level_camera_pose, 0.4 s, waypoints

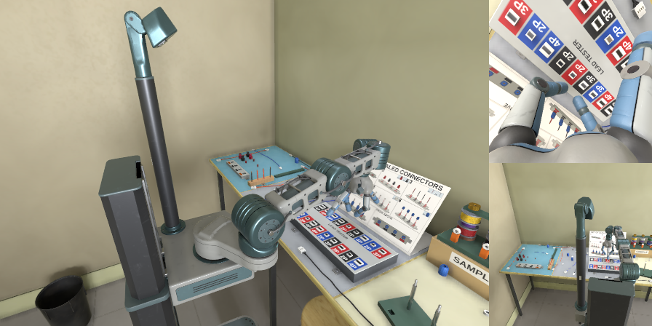R 402 620 892, -8 100 -3, -41 0 91, 20, tips 0 -19 157, 124 0 138, 0 19 157, -125 0 137. Base. Camera 731, -2 40 92, 100 5 0
R600655473492600497459500591020t500500500i500500500m500500500r500500500 B500500500

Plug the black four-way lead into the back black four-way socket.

R600654474491600497461500592020r501500501
